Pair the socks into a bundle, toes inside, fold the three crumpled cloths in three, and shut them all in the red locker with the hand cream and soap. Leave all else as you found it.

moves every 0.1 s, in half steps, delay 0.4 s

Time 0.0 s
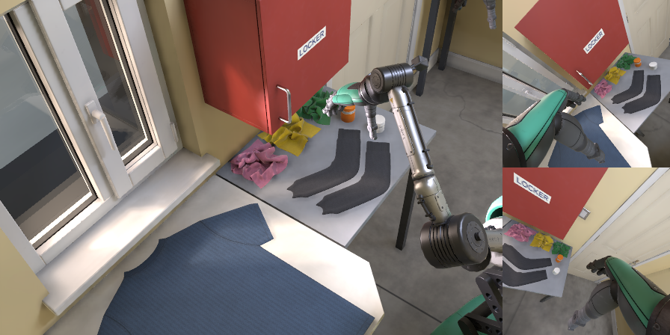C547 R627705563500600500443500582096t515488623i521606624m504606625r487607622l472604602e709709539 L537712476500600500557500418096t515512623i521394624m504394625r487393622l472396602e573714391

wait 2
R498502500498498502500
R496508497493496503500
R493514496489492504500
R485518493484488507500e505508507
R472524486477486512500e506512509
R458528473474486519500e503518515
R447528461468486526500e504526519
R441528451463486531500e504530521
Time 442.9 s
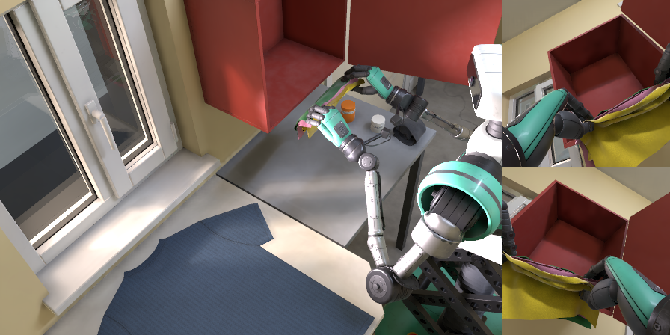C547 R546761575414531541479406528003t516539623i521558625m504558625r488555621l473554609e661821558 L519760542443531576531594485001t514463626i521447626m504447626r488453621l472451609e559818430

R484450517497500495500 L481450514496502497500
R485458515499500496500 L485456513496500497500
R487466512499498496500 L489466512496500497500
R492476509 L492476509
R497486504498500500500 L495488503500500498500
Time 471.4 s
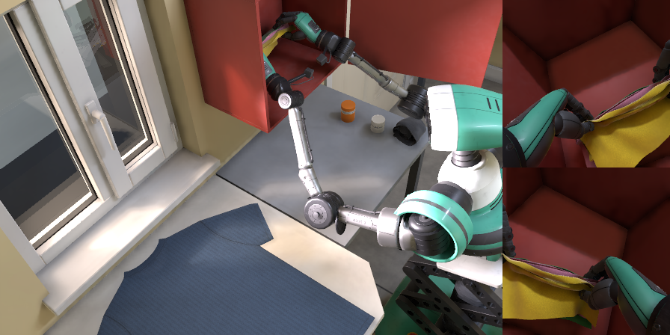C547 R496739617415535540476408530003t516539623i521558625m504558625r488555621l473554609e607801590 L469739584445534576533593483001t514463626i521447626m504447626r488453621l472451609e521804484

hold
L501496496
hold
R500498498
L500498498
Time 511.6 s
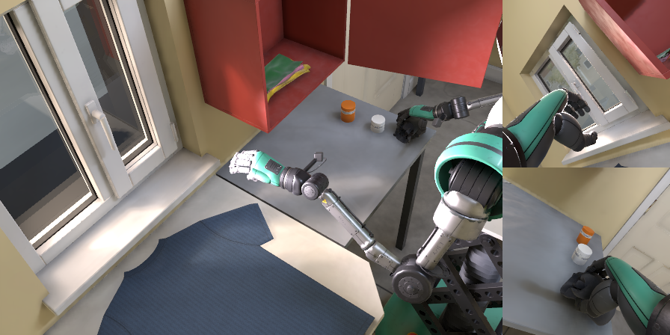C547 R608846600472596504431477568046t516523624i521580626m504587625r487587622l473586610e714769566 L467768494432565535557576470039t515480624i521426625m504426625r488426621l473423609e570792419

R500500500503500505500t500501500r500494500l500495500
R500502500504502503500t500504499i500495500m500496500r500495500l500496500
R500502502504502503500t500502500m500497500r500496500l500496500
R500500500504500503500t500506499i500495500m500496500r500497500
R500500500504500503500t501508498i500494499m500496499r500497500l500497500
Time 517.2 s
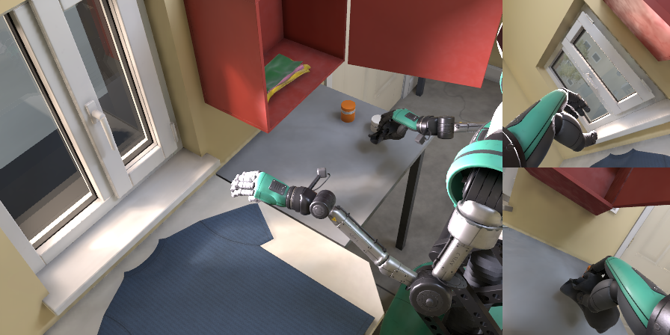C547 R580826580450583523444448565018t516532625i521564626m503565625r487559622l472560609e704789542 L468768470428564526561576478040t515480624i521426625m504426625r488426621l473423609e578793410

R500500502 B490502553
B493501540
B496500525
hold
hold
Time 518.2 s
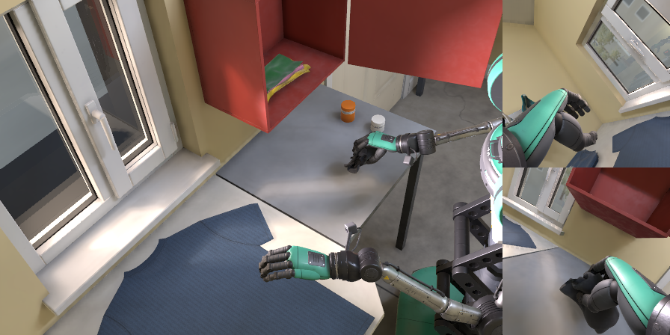C547 R558826553445583507427448545018t516532625i521564626m503565625r487559622l472560609e686789554 L485768414424564503564577497040t515480624i521426625m504426625r488426621l473423609e610793388

R494488507499506504500
R489474514501512506500t499502500m501499500l500501500
R486462520502518511500t499501500m501498500r500502499l500503500
R483454523502522513500t499500500m500497500r500503499l500504500
R480446527502524513500t499500499r500503500l500504500
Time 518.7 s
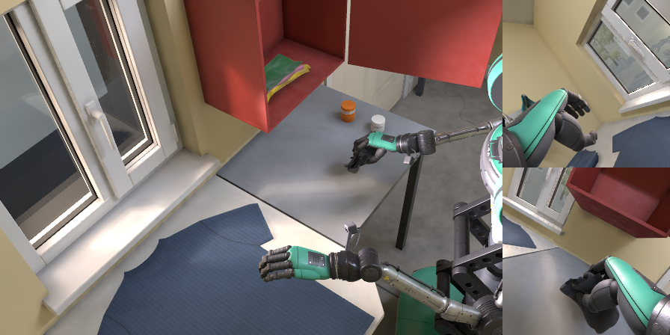C547 R558826553445583507427448545018t516532625i521564626m503565625r487559622l472560609e686789554 L485768414424564503564577497040t515480624i521426625m504426625r488426621l473423609e610793388

R478438530502526513500t499501499m500497499l500502500e469522469
R477434532501528515500t499502499m500497499e463522470
R475430534501530515500t499503499i500498499m500497499e455522469
R475426532501530515500m500497499e447522469
R478424530502528513500t500502499m500498499r500498500l500499500
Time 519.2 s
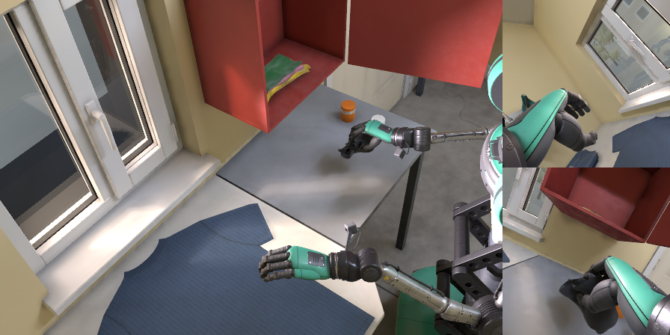C547 R553814559439577519443441557018t516530625i521563626m504564626r487562622l472564609e682793546 L485768413424564503564577497040t515480624i521426625m504426625r488426621l473423609e610793388

R480426529500526510500t501507498i500497499r500494500l500494500e440514486
R480426529500524508500t501513497i500494499m500496499e436506512
R483428525501520506500t502518495i500491498m501495498e440502516
R487430522501516504500e442502505
R491430516500514502500e444498507
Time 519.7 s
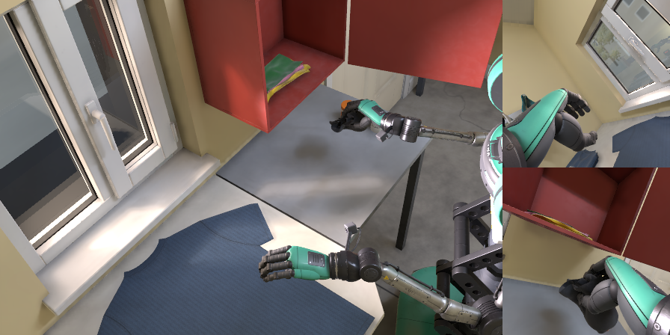C547 R547794569438569536467435568017t515530624i521562625m504563625r487562622l472564609e670799538 L485768413424564503564577497040t515480624i521426625m504426625r488426621l473423609e610793388

R491428514498512500500t502513496i499493498m500495498r501497499l500499500e439494518
R493422515498510498500t502511497i499494498e436488526
R495420515499510496500t501510497i500495498m500496498e431486519
R495418513499510496500t501508498m500496499r500497499e425482507
R494422511497510495500t501507498i500496499m500497499e424480503
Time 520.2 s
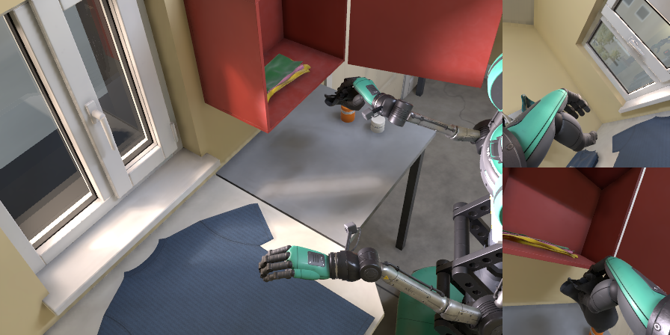C547 R544775575442567546482434573012t515534624i521560625m505562625r487559623l472559609e654800541 L484768414424564503564577497040t515480624i521426625m504426625r488426621l473423609e610793388

R494428511497508495500e430474512
R496436509499506496500t501507498e441470519
R498448508499504496500t501506499i500497499e454474515
R499464504499502496500
R500480502t501505499
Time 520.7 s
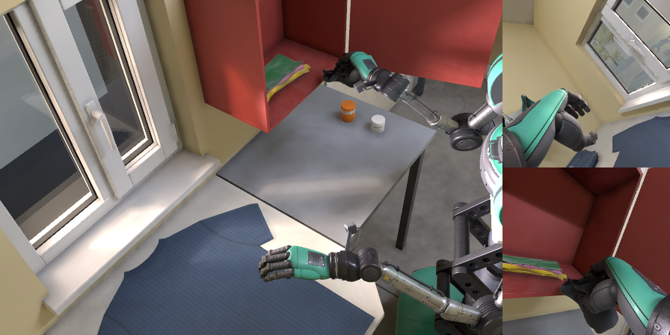C547 R542754579449570549486436576014t514533624i521561625m504562626r487558622l472558609e635796545 L484768414424564503564577497040t515480624i521426625m504426625r488426621l473423609e610793388

Rm500498499
Rt501504499i500498500
hold
Rt500504499
Rt500504499l500499500
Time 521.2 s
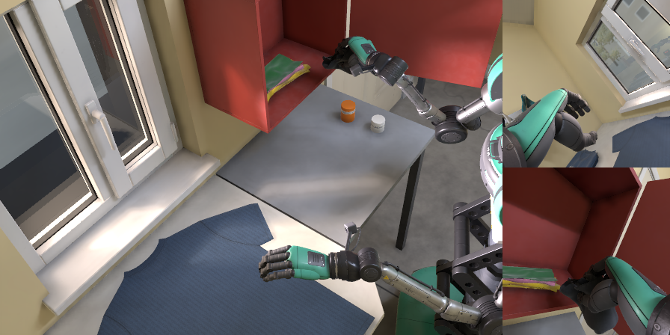C547 R542744581452572550485438577015t515532625i521561625m504562626r487557622l472558609e624790548 L484768414424564503564577497040t515480624i521426625m504426625r488426621l473423609e610793388

hold
R502498502t500503499
Ri499499499
R500498500m500498500
Rt500505499i500498499
Rt501508498i500496499m500497499
Rt501511498i500494499
Ri500495499
Rt501509498
Rt501507498i500496499r500498500
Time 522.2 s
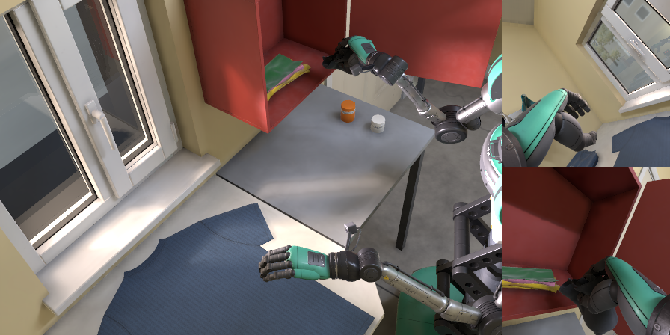C547 R542744581452572550485437577016t515531624i521561625m504562626r487557622l472557609e623790548 L484768414424564503564577497040t515480624i521426625m504426625r488426621l473423609e610793388

Rt500506498i500497499
Rt500505499
Rt500504499i499498499
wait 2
Ri500498500m500498500
R500500502t500504500
R492500511500498498500
R481498523499498496500t500504499
R473496533497496495500t500505499i500497499m500497499r500497499l500499500
R465498540495496493500l500498500
R460498547496494491500
R457496550496494491500
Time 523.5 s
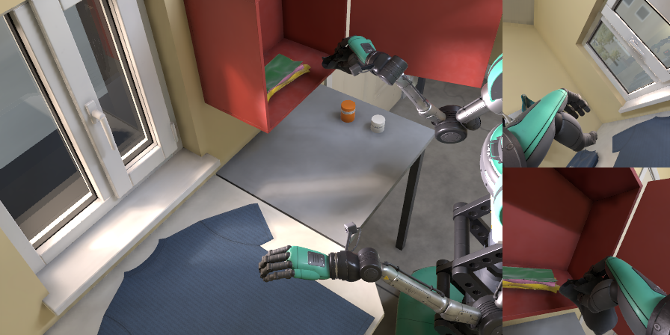C547 R541744582452572550485437576016t515530625i521561626m504561626r487556623l472557609e623790549 L485768413424564503564577497040t515480624i521426625m504426625r488426621l473423609e610793388

R457496552496494491500
R454496554496494491500
R454496554496492491500
R457498550496492491500
R462498545495494493500
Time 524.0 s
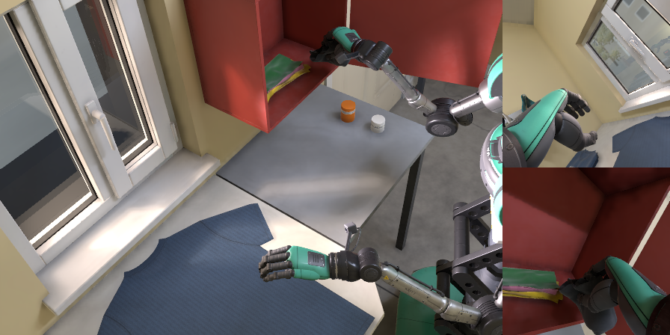C547 R532744593456578545477442578015t515530625i521560626m504560626r487555622l472555609e617784552 L484768414424564503564577497040t515480624i521426625m504426625r488426621l473423609e610793388

R467498540497494493500
R470500535497494493500
R473504531497494493500
R476510528497494493500
R476516528497496493500
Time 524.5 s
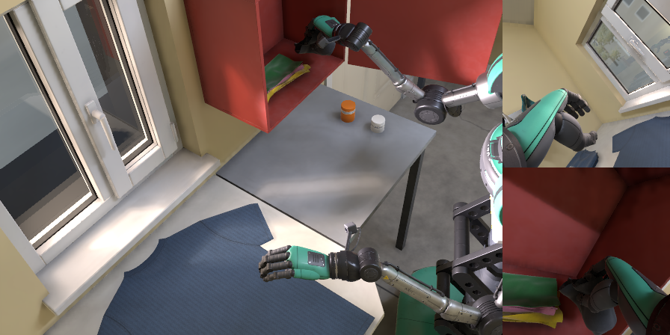C547 R520744607460584538467448579015t515530625i521560626m504560626r487555622l472555609e609775557 L484768414424564503564577497040t515480624i521426625m504426625r488426621l473423609e610793388

R476522526497496493500
R479524524497494493500
R481524523499494494500
R486520520499496496500
R489518514498496498500
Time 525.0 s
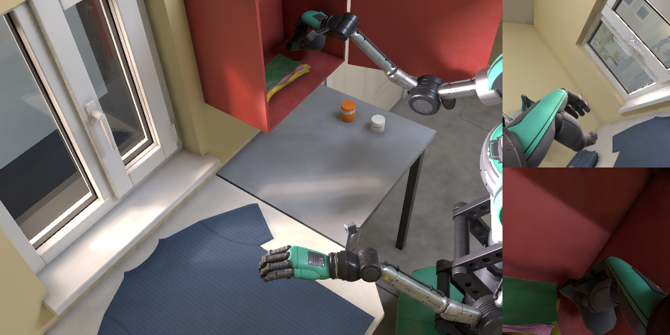C547 R513746615465587534459453579015t515530625i521560626m504560626r487555622l472555609e605768560 L484768414424564503564577497040t515480624i521426625m504426625r488426621l473423609e610793388

R492512509498498498500
R497506505
hold
R500500500
hold
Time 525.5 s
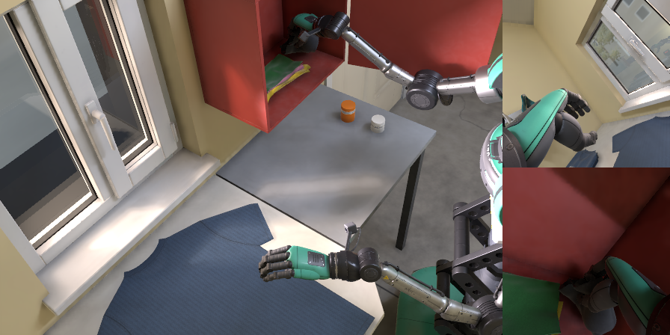C547 R508753621468590530453457578015t515530625i521560626m504560626r487555622l472555609e604764562 L484768414424564503564577497040t515480624i521426625m504426625r488426621l473423609e610793388

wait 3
R500504502
R499510504498498498500
R498516508
R496518509496498497500
R496520507497498495500
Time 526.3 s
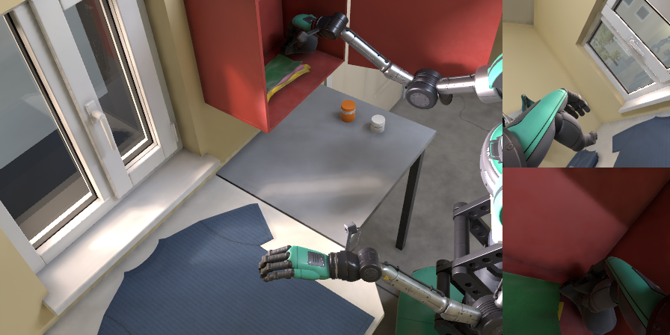C547 R508753621469590530453458578015t515530625i521560626m504560626r487555622l472555609e603764562 L484768414424564503564577497040t515480624i521426625m504426625r488426621l473423609e610793388

R496518507497498495500
R496516507
R499510506
hold
R500502500
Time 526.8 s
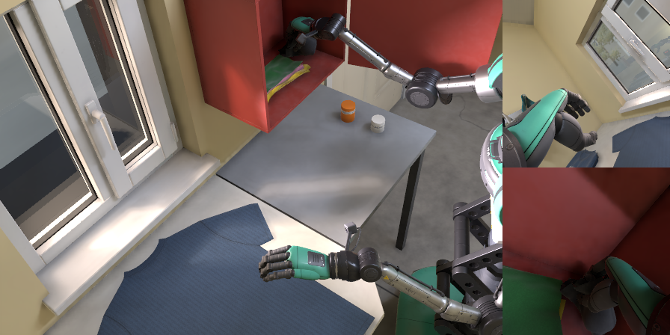C547 R507758623470592527451461578015t515530625i521560626m504560626r487555622l472555609e603763562 L484768414424564503564577497040t515480624i521426625m504426625r488426621l473423609e610793388

R500500500500498498500
hold
R500500500500500500500
hold
hold
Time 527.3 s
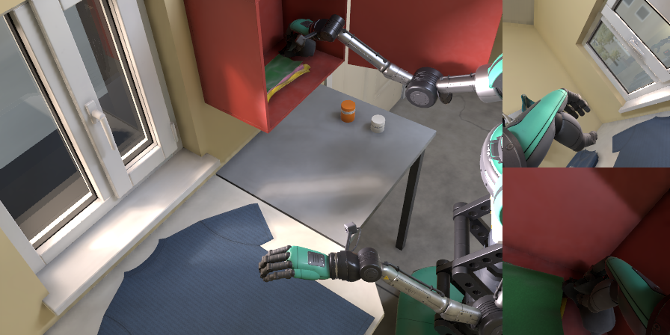C547 R507760624471592526450462578015t515530625i521560626m504560626r487555622l472555609e603763562 L485768414424564503564577497040t515480624i521426625m504426625r488426621l473423609e610793388

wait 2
Rt500505499i500499500m500499500r501500499l500502500
R500500500498500500500t500501499i500503500m500503500r500506500l500507500
Rt500502499i500501500m500502500r500507500l500508500
R500498500t499496499i500507499m501507499r500512500l500511500
Rt499500499i500502499m501501499r500505499l500505500
Rt499495499i500507499m501506499r500507499l501508500
R500498500498498498500t499498499i500502500m500503499r500502500l501504500
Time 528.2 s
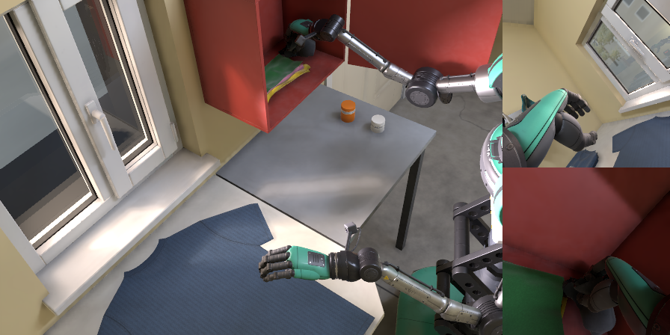C547 R507761624472592526449463578016t516530625i521561626m503561626r487557622l472557609e603763562 L484768414424564503564577497040t515480624i521426625m504426625r488426621l473423609e610793388

Rt499491499i500507500m500510499r500507500l500508500
R500498500t500495500i500503501m500504500r500504500l500504500
Rt500493501i500507501m500506501r500508500l500508500
R498498500498500500500t501497501m500502501r500505500l500505500
Rt500495500i500506499m500505500r500507500l500507500
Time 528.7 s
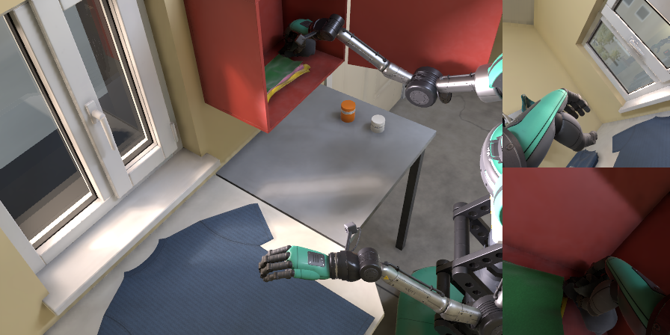C547 R507760624472593525449464578028t515526624i521568625m504568625r487568621l473570609e603762563 L484768414424564503564577497040t515480624i521426625m504426625r488426621l473423609e610793388

Rt500499500i500501500m500501500r500502500l500501500
R500500498498500498500t500495500i500505500m500505500r500505500l500505500
R500498498t500498500i500502500m500502500r500502500l500502500
Rt500494500i500507500m500507500r500506500l500506500
R500498500500498500500t500498500i500501500m500501500r500501500l500501500
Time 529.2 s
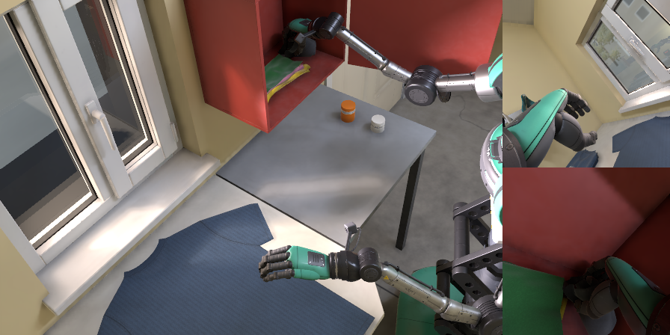C547 R506760624473593524448465578043t515518624i521576626m504576625r487577621l472579610e602761563 L484768414424564503564577497040t515480624i521426625m504426625r488426621l473423609e610793388

R500498500498498500500t500494500i500506500m500506500r500506500l500506500
R500498500t500498500i500502500m500502500r500502500l500502500
Rt500493500i500507500m500507500r500507500l500506499
Rt500498500i500502500m500502500r500502500l500501499
Rt500493500i500506500m500506500r500507500l500507498
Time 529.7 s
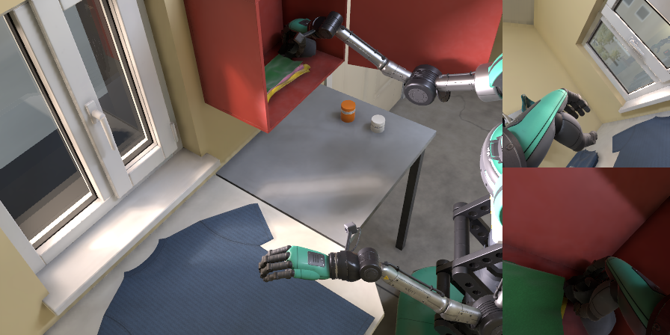C547 R506760624474594523447466578055t515512624i521582626m504582625r487582621l472585610e602761563 L484768414424564503564577497040t515480624i521426625m504426625r488426621l473423609e610793388

Rt500497500i500502500m500502500r501502500l500504499
R500498500t500493500i500507500m500507500r501507500l500507497
Rl499505498
Rr500504500
Rl500501500
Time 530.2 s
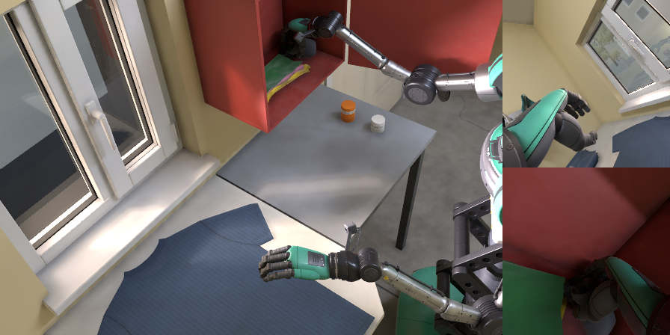C547 R506760624474594522447467578066t515506624i521588626m504588625r487588622l473588610e602760563 L484768414424564503564577497040t515480624i521426625m504426625r488426621l473423609e610793388

Rl500501500
hold
R500498498t500499500i500501500m500501500r500501500
R500494498l500501500
R500486498t500498500i500502500m500502500r500502500l500502499
R503478496
R504472493502500502500t500498500i500502500m500502500r500502500
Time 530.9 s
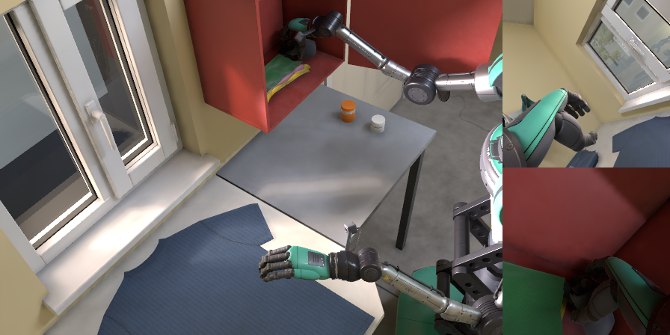C547 R506760624474594522447467578080t515499624i521594626m504594625r488595622l472596607e602760563 L484768414424564503564577497040t515480624i521426625m504426625r488426621l473423609e610793388

R504470491501500504500
R506468489501500504500
R509462487503500507500e505502505
R509458484504502509500
R515456478506502509500
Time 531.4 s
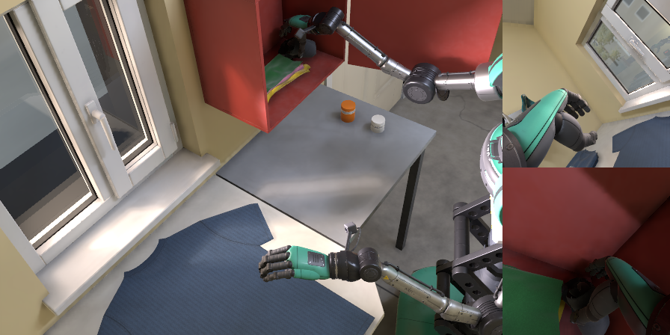C547 R506755623473594523447466578085t514497624i521597626m504596625r488597622l472598606e601759563 L484768414424564503564577497040t515480624i521426625m504426625r488426621l473423609e610793388

R518456471506502509500
R521462467506502511500
R524474464506500511500
R531488457504500509500
R539498451505500507500i500501500
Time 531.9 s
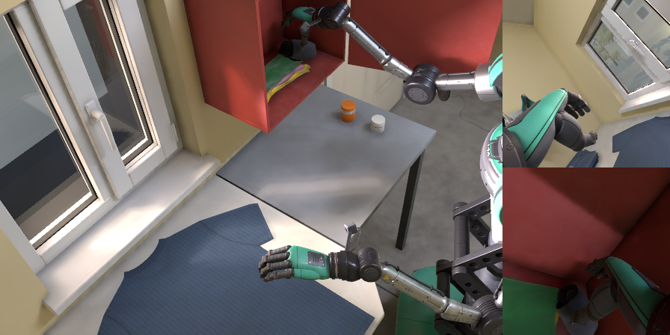C547 R508745618467591526450460577086t514496624i521598626m504597625r488598622l472598606e602761563 L484768414424564503564577497040t515480624i521426625m504426625r488426621l473423609e610793388

R549504439505500507500t501501500i500499500
R557506428505500507500
R565506423505500507500
R567508422505498507500m500499500r500499500
R564508425503498505500
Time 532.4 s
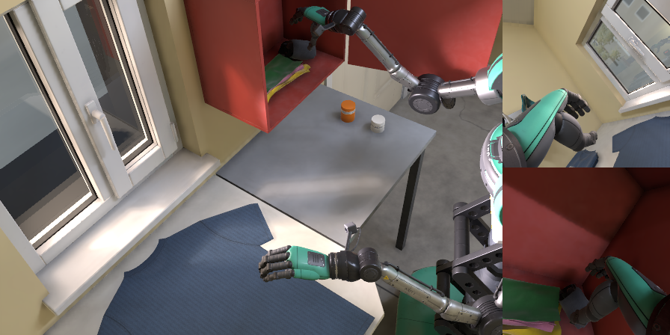C547 R516739608459586531455451575087t514496624i521598626m504597625r488598622l472598606e606769560 L484768414424564503564577497040t515480624i521426625m504426625r488426621l473423609e610793388

R559508432503500505500e534534484
R546506444e529524489
R535506458500500500500e520516492
R519502477500500500500e509508494
hold
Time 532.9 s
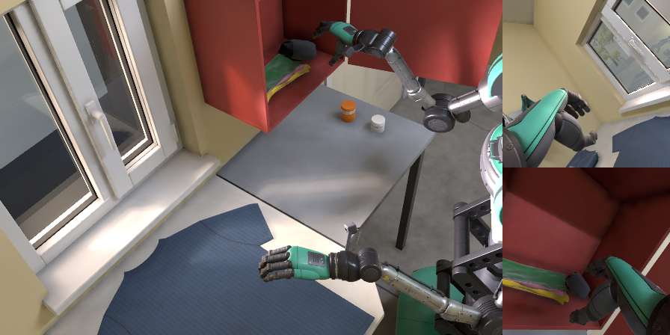C547 R532740587452580535459444572085t515497624i521597626m504597625r488597622l472598606e617783553 L485768413424564504564577497040t515480624i521426625m504426625r488426621l473423609e610793388

hold
hold
R502512500497504504500i500501500
R506526499494510507500i500499500
R509538498492514511500i500499500
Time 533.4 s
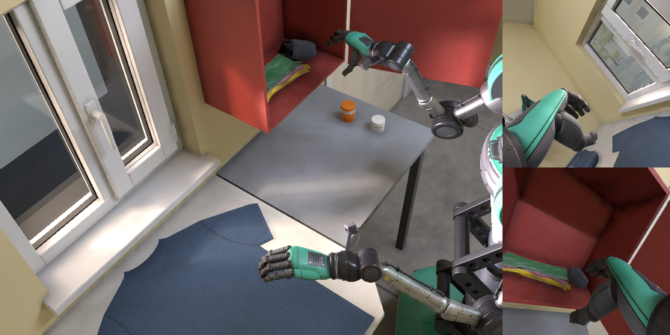C547 R540742578450579536460442571084t515497624i521597626m504596625r488597622l472598606e622788551 L485768413424564503564577497040t515480624i521426625m504426625r488426621l473423609e610793388

R511548498489518514500t500501500
R513556498487520516500l500499500e544522497
R515562499487522516500e548518504
R516568499486524518500e548522485
R516572499484526517500i500501500r500499500e547520481
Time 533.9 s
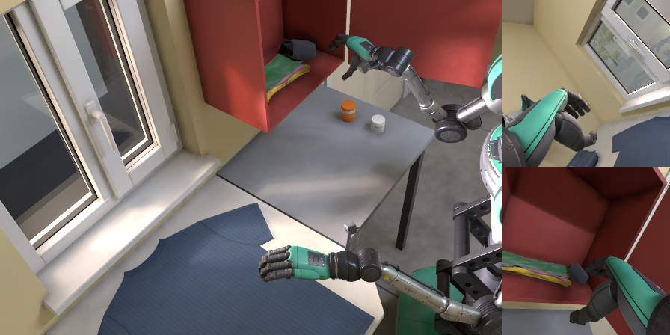C547 R540746578449578536467443576084t515497624i521596626m504596625r488597622l472598606e625790549 L485768414424564503564577497040t515480624i521426625m504426625r488426621l473423609e610793388

R518574500484526517500i500500499m500499500l501498501e545518481
R518572500486526520500e543514490
R520574500486524520500i500499500e541510498
R522572502484524517500e537508491
R522570502485522515500e531508486
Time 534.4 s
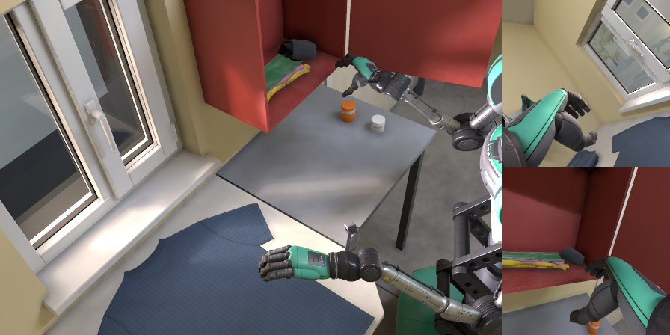C547 R544764578445574538494451587083t515498624i521596626m504596625r488597622l472597606e637796545 L485768414424564503564577497040t515480624i521426625m504426625r488426621l473423609e610793388

R522566502487520514500e530506492
R527564508489520514500e534502503
R534562515489518514500e539502500
R542566525489518512500e547502491
R551568531489518512500e554502486
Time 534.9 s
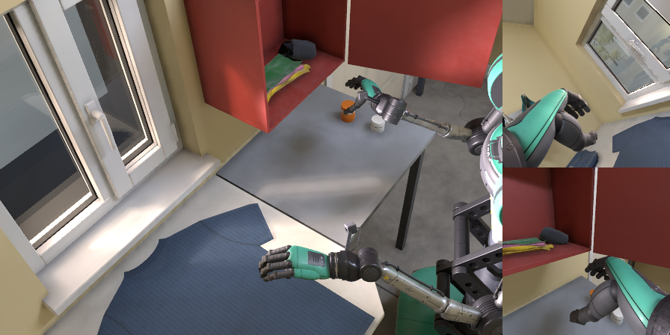C547 R550783578441569541521464591082t515498624i521595625m504596625r488596622l473595607e648799542 L485768414424564503564577497040t515480624i521426625m504426625r488426621l473423609e610793388

R558568536489518514500e559498490
R563570543489518514500
R566568548489518512500
R566566548490518510500
R564562546490516510500
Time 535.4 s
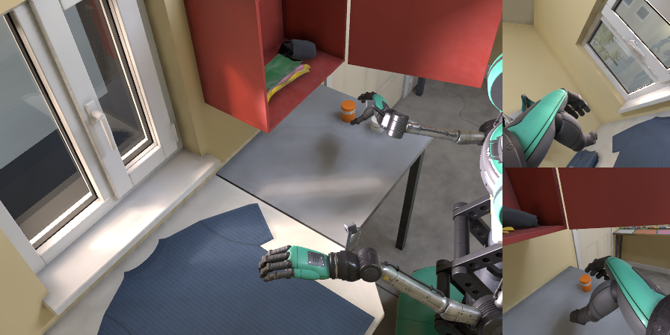C547 R560801583440566545541477588082t515498624i521595626m504596625r488596622l473595607e660800540 L484768414423564503564577497040t515480624i521426625m504426625r488426621l473423609e610793388

R562556545492514511500e547488497
R557550542492512509500e540486502
R549542539494510507500
R541532531495508505500
R530524522497506504500
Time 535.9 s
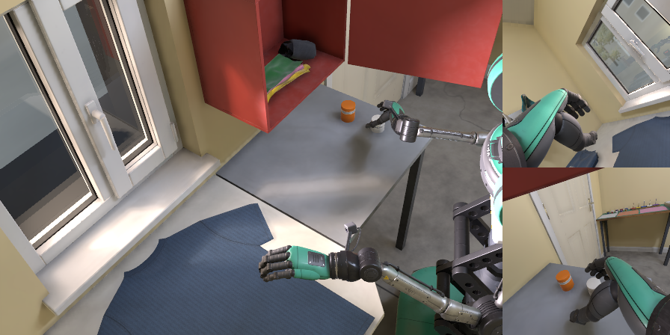C547 R577819595439563548557492582082t515498624i521595626m504596625r488596622l473595607e675798537 L485768414424564504564577497040t515480624i521426625m504426625r488426621l473423609e610793388

R516512511498504502500
hold
hold
hold
R495508505t500503500i500499500r500499500l499501500
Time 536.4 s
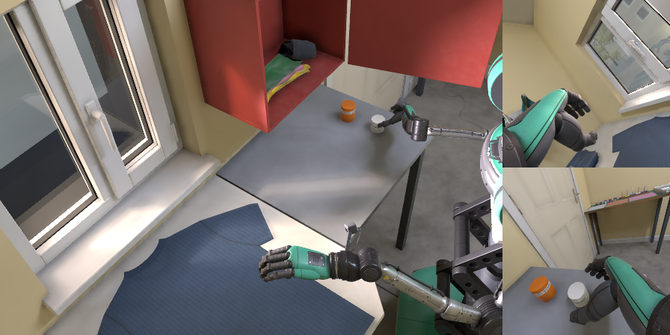C547 R590830604439561550564500577082t515498624i521595626m504596625r488596622l473595607e683795537 L485768414424564503564577497040t515480624i521426625m504426625r488426621l473423609e610793388

R491516513t500508501i500496501m500498500r500497500l499500500
R488522518t500502500i500499500m500499500
R485526522t500508501i500496500m500497500r500497500l500498501
R485528522t500499499i500501499
R485528522t500501500i500501500m500499500r500498500l500498501
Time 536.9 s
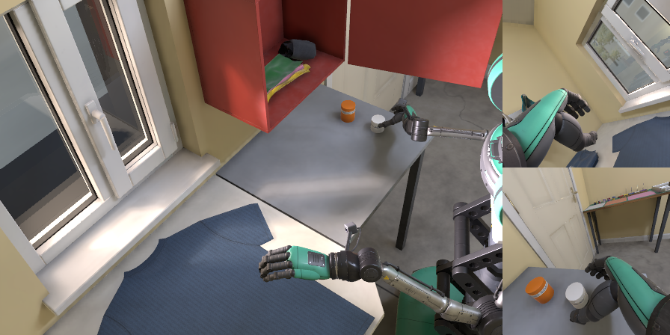C547 R590831605440562550564500577081t515500624i521595626m504596625r488596622l472596607e683795537 L485768413424564503564577497040t515480624i521426625m504426625r488426621l473423609e610793388

R486528520t500507500i500497500m500497500e478504516
R486524518t500499500i500499500m499500500r500498500l500498501
R489518514t500505500i500496500m500498500
R494510509t499496499i500499500m500498500
R499504504t500504500i500498500
